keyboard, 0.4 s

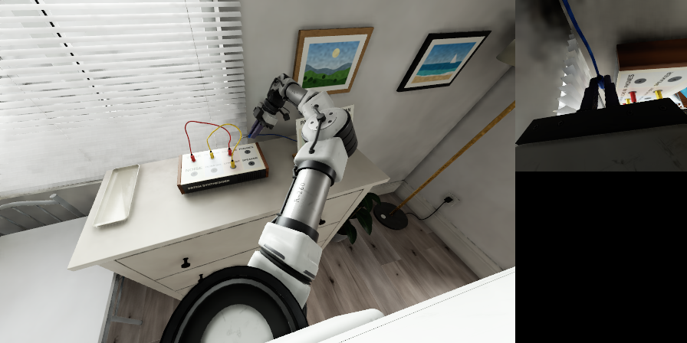R -21 427 625, -53 84 -11, 36 10 -93, 13. Base. Head -15 47. Camera 506, 0 73 69, 100 0 0

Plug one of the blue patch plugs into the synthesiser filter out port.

> d11 r92 s12 i10 q5 l7 x12
